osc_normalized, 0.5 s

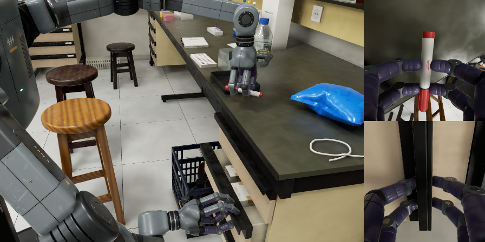R 681 -115 112, 100 0 0, 0 0 100, 15, tips 22 -15 174, 22 19 175, -22 19 174, -22 -12 174. L 788 148 406, 5 -4 -100, -60 -80 0, 10, tips 22 17 154, 22 -12 154, -22 -15 154, -22 15 154. Camera 377 -772 830, 18 86 -48, 98 -20 1

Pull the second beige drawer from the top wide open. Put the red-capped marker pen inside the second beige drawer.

[-0.698, -0.002, 0.001, 0.000, 0.000, 0.000, 0.99, 0.000, 0.000, 0.000, 0.000, 0.000, 0.000, 0.000, 0.000, 0.000, 0.000, 0.000, 0.000, -0.578, -0.019, 0.285, 0.001, -0.010, -0.015, 1.00, 0.000, 0.000, 0.000, 0.000, 0.000, 0.000, 0.000, 0.000, 0.000, 0.000, 0.000, 0.000]
